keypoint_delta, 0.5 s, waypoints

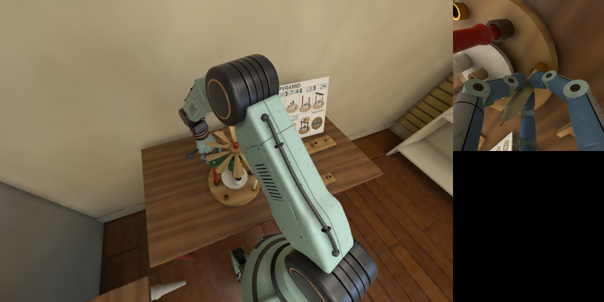R -55 648 397, 29 92 -26, -27 34 90, 9, tips 0 -12 146, 10 5 146, -13 6 145. Base. Camera 725, 0 81 58, 100 0 0

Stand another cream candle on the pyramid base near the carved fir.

R501520499498503508503497491t499511494i484498492m519491489 B500500500
